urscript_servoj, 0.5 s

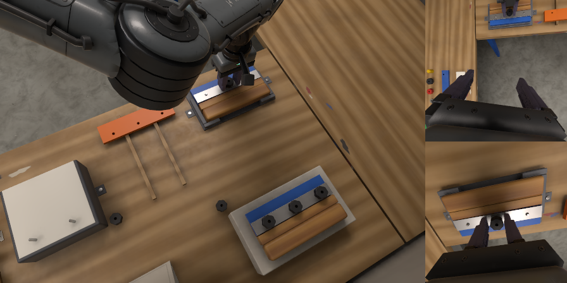R joints 63 45 -88 78 -69 -15 31, 492 -314 911, -1 -1 -100, -100 1 1, 35. L joints 81 23 -86 90 -66 -6 -129, 529 -16 1107, 13 -40 -91, -96 18 -21, 94. Torso joints 579. Base. Camera 225 -660 1552, 21 30 -93, 89 -46 5
servoj([1.0956, 0.7780, -1.5350, 1.3681, -1.2094, -0.2661, 0.5436]) # right
rq_move(159) # right
servoj([1.4076, 0.3957, -1.5021, 1.5692, -1.1480, -0.0985, -2.2558]) # left
rq_move(0) # left
set_torso([0.579])
set_base([0.000, 0.000, 0.0000])

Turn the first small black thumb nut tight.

servoj([1.1895, 0.7743, -1.6910, 1.3899, -1.1464, -0.2002, -0.4346]) # right
set_base([0.000, 0.000, 0.0002])
